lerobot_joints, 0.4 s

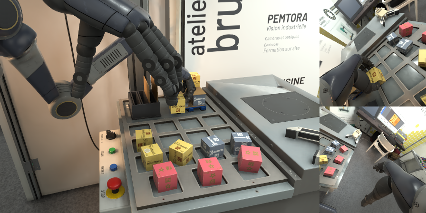R joints -83 78 47 113 -79 -100 -20, 398 -23 1040, 0 0 -100, 100 0 0, 96, tips 15 -12 123, 21 106 124, 4 106 125, -13 107 122, -28 104 102. L joints 65 33 -37 97 31 -86 -11, 479 428 818, -1 0 -100, -99 -12 1, 42, tips 15 -17 124, 21 -74 125, 4 -74 125, -12 -74 122, -28 -71 109. Torso joints 495. Base. Camera 458 -308 1157, -5 89 -44, 100 4 -2
{"right_j1.pos": -82.9, "right_j2.pos": 78.3, "right_j3.pos": 46.8, "right_j4.pos": 113.3, "right_j5.pos": -79.5, "right_j6.pos": -100.1, "right_j7.pos": -20.3, "right_grip.pos": 100, "right_thumb_x.pos": 14.9, "right_thumb_y.pos": -12.0, "right_thumb_z.pos": 123.1, "right_index_x.pos": 21.1, "right_index_y.pos": 105.6, "right_index_z.pos": 124.2, "right_middle_x.pos": 3.9, "right_middle_y.pos": 106.3, "right_middle_z.pos": 125.3, "right_ring_x.pos": -12.5, "right_ring_y.pos": 106.7, "right_ring_z.pos": 121.6, "right_little_x.pos": -28.1, "right_little_y.pos": 104.4, "right_little_z.pos": 102.2, "left_j1.pos": 65.4, "left_j2.pos": 32.7, "left_j3.pos": -37.4, "left_j4.pos": 96.8, "left_j5.pos": 30.6, "left_j6.pos": -85.7, "left_j7.pos": -11.4, "left_grip.pos": 44, "left_thumb_x.pos": 15.1, "left_thumb_y.pos": -16.9, "left_thumb_z.pos": 124.1, "left_index_x.pos": 21.2, "left_index_y.pos": -73.7, "left_index_z.pos": 125.4, "left_middle_x.pos": 4.3, "left_middle_y.pos": -74.3, "left_middle_z.pos": 124.5, "left_ring_x.pos": -12.4, "left_ring_y.pos": -73.6, "left_ring_z.pos": 121.7, "left_little_x.pos": -27.6, "left_little_y.pos": -70.8, "left_little_z.pos": 109.1, "t1.pos": 494.7, "forward.pos": 0.0, "left.pos": 0.0, "turn_left.pos": 0.0}

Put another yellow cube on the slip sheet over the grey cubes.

{"right_j1.pos": -82.9, "right_j2.pos": 78.3, "right_j3.pos": 46.8, "right_j4.pos": 113.4, "right_j5.pos": -79.5, "right_j6.pos": -100.1, "right_j7.pos": -20.4, "right_grip.pos": 100, "right_thumb_x.pos": 14.9, "right_thumb_y.pos": -12.0, "right_thumb_z.pos": 123.1, "right_index_x.pos": 21.1, "right_index_y.pos": 105.6, "right_index_z.pos": 124.3, "right_middle_x.pos": 3.9, "right_middle_y.pos": 106.3, "right_middle_z.pos": 125.3, "right_ring_x.pos": -12.6, "right_ring_y.pos": 106.7, "right_ring_z.pos": 121.6, "right_little_x.pos": -28.2, "right_little_y.pos": 104.3, "right_little_z.pos": 102.2, "left_j1.pos": 66.2, "left_j2.pos": 44.3, "left_j3.pos": -32.3, "left_j4.pos": 83.3, "left_j5.pos": 35.2, "left_j6.pos": -84.1, "left_j7.pos": -14.1, "left_grip.pos": 28, "left_thumb_x.pos": 15.7, "left_thumb_y.pos": -37.7, "left_thumb_z.pos": 120.1, "left_index_x.pos": 20.8, "left_index_y.pos": -61.2, "left_index_z.pos": 122.6, "left_middle_x.pos": 4.3, "left_middle_y.pos": -70.8, "left_middle_z.pos": 123.7, "left_ring_x.pos": -12.0, "left_ring_y.pos": -70.5, "left_ring_z.pos": 120.9, "left_little_x.pos": -27.5, "left_little_y.pos": -70.6, "left_little_z.pos": 109.1, "t1.pos": 494.6, "forward.pos": -0.2, "left.pos": 0.0, "turn_left.pos": 0.0}
